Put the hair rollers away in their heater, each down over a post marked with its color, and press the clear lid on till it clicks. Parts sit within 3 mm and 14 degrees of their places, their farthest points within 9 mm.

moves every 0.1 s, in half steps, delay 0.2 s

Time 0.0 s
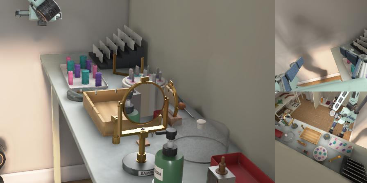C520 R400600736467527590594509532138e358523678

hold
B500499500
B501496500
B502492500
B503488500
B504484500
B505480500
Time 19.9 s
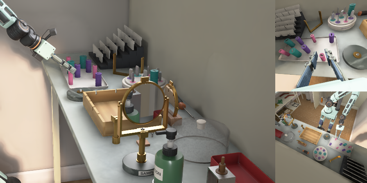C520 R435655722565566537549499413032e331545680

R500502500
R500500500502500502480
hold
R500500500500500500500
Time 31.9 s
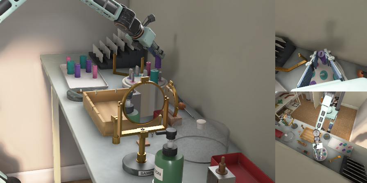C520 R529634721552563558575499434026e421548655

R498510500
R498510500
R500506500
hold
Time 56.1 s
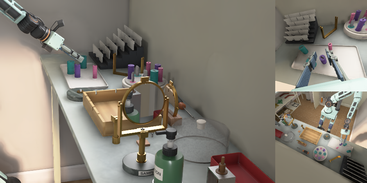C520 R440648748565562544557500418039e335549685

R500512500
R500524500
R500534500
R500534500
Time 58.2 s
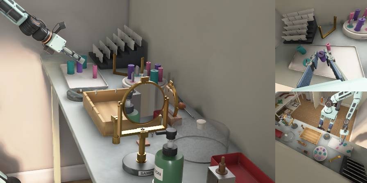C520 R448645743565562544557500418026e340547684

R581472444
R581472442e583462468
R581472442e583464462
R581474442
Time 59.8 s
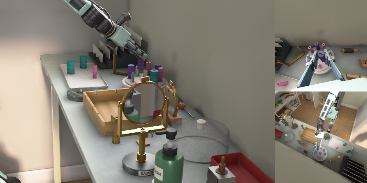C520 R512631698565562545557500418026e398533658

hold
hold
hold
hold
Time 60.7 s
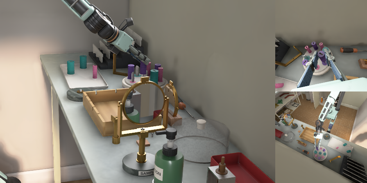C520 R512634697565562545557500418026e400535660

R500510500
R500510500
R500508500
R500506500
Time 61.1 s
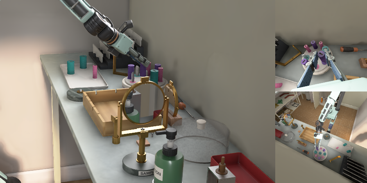C520 R512636697565562545557500418026e400536662

hold
hold
hold
R500514500
R500530500
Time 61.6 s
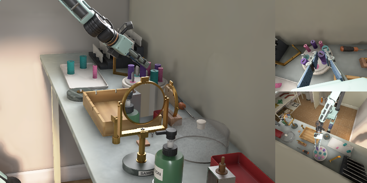C520 R512637697565562545557500418026e400536662

R502536500
R500530500500502500500
R500522498
R500514500500500500510
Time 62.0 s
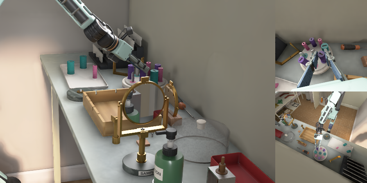C520 R512644697565562544556500417026e402540666

R500508500500500500508
hold
hold
R500496500
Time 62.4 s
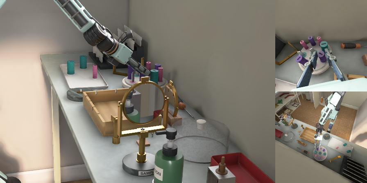C520 R512645697565562544556500417034e403542667

R500480500
R498460502500498500500
R493434507500496500500
R483418514500492500511
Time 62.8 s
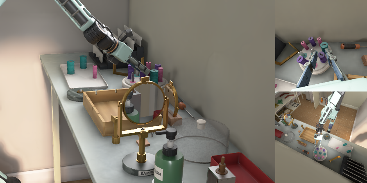C520 R512641697565562544557500418034e402539665

R459438532500488500500
R433472551500486500500
R420502566500484500500
R418514566500482500500
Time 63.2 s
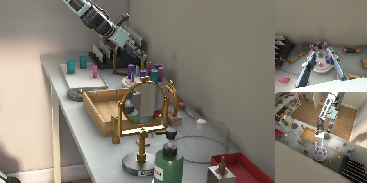C520 R503629704561562549563500422045e394530657

R420522564500482500500
R420524564500484500500
R418524564500484500500
R420524564500482500500
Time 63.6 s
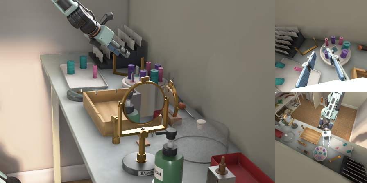C520 R483633720554561557573499432045e387529660

R420522564500482502500
R420524562500484502500
R420522564502484500500
R418524564502482500500
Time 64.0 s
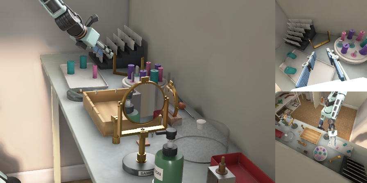C520 R466638733547562564581500441045e381530664

R418524564500482500500
R418524564500482500500
R418524564500482500500
R424522562500484500500
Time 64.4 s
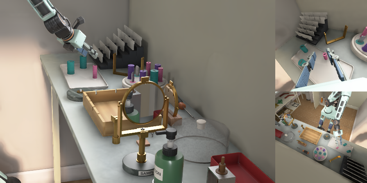C520 R450643745539561569587499451045e374532670

R431518555500484500500
R442516546500484500500e482514522
R461510532502488502500
R476508518502492502500
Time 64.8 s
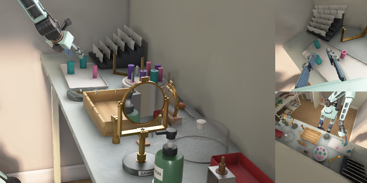C520 R435647757531561573592499462045e369535675

hold
R496500502500498500500
hold
hold
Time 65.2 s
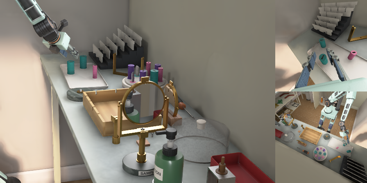C520 R432648760528561574594500465045e369536676

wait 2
R502510500
R502524500
R502532500
R500532500
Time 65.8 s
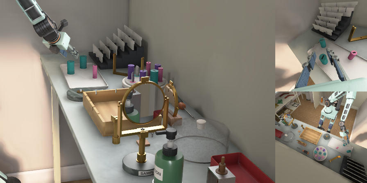C520 R432650760528561574594500465045e369537678

R500524500
R500516500
R500508500
hold
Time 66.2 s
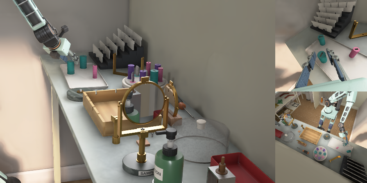C520 R432655760528561574594500465045e369541682

hold
R500500500500500500480
hold
hold
hold
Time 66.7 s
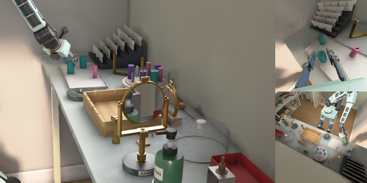C520 R432656760528561574594500465038e369542682

hold
hold
R500498498
R502482498500500500490
R506462497
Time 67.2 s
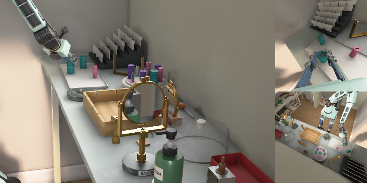C520 R432656760528561574594500465032e369541682

R519438490500508500500
R534422481500516500500
R553424471500524500500
R568436461500530500500
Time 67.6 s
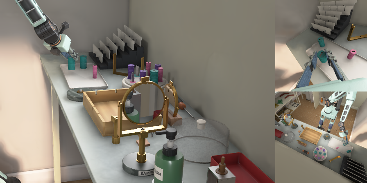C520 R436644757532561573592500460032e369533673

R576454458500532500500
R582464454500532498500
R586476453500532498500
R588482451500534500500
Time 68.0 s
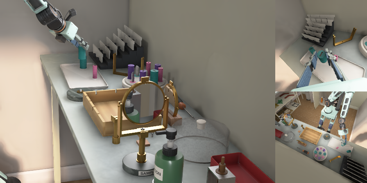C520 R452633748548561563580500440032e369529667

R588486451500534500500
R589490449500534498500
R588494451500532498500
R590496451500534498500
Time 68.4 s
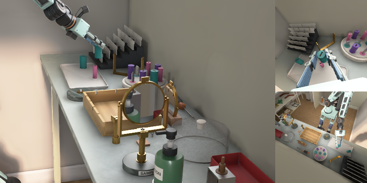C520 R471629738561561550563500422032e370530669

R591494449500534500500
R588494451500532500500
R589494447500532500500
R587496449500534498500
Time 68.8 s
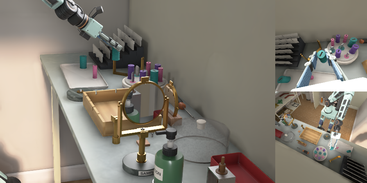C520 R488628729571561535545500411032e375535674

R584500453500534498500
R574504460500532498500
R559512468500532500500
R542518476500530500500
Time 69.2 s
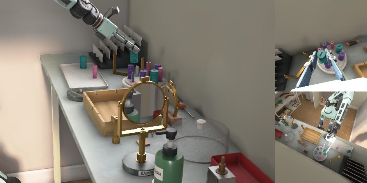C520 R507628718577561516521500402032e383543680

R525518487500524498500
R512516495500516498500
R502508500
hold
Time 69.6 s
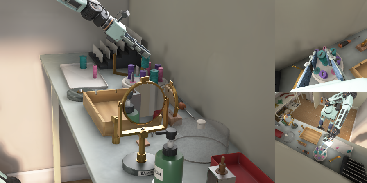C520 R515632714579561500500500400032e385552687

hold
hold
R498502500
R498506498
R498508498
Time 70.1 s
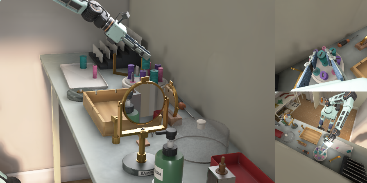C520 R515632714579561500500500400032e385552688

R500510500
R500510500
R500510500
R500508500
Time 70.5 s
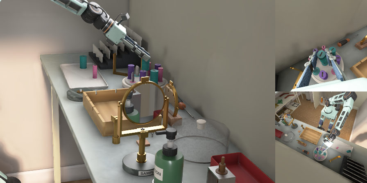C520 R515635714579561500500500400032e385553688

R500508500
R500506500
hold
R500500500
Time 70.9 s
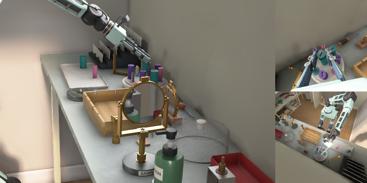C520 R515636714579561500500500400032e385554689

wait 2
R500514500
R500530500
R500536500
R500530500
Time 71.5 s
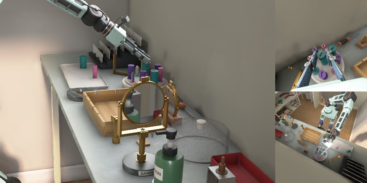C520 R515638714579561500500500400032e386556690

R500522498
R500514500500500500510
R498506500500500500508
hold
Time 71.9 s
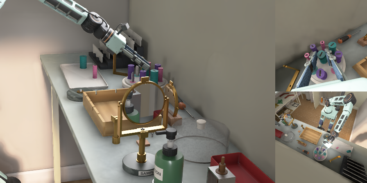C520 R515645714579561500500500400035e386560692

hold
R502498500
R500482500
R498462500
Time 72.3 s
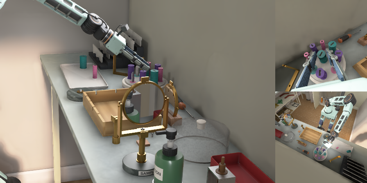C520 R515645714579561500500500400040e386560692

R492434505e484464481
R485420512500500500492
R457442528
R428480543
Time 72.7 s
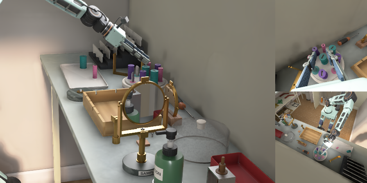C520 R513632715579561500500500400039e383553689

R415512555
R415528553
R417534551
R417536551
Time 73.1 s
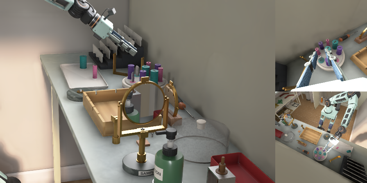C520 R496632725579561500500500400032e369553692

R417536552
R417536551
R417534551e435538516
R421534550e439540514
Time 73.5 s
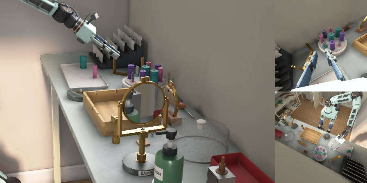C520 R478640736579561500500500400032e355559696

R430530545e451534511
R443524536e464522506
R458518526500500500500e476514502
R475512515e488508501
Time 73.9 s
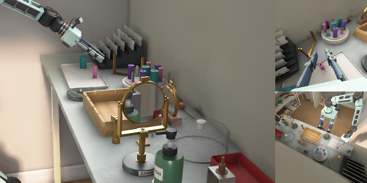C520 R461647746579561500500500400032e343566698

R489504507500500500500e494504501
Re498500500
hold
hold
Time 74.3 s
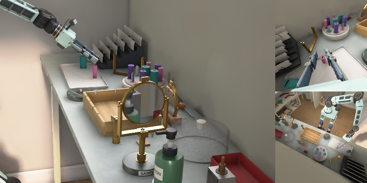C520 R459648747580561499499500400032e341568698

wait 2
R502512498
R502524498
R500534500
R500532500
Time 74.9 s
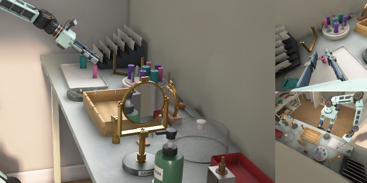C520 R459651747579561499499500400032e342569699

R500526500
R498518500
hold
hold
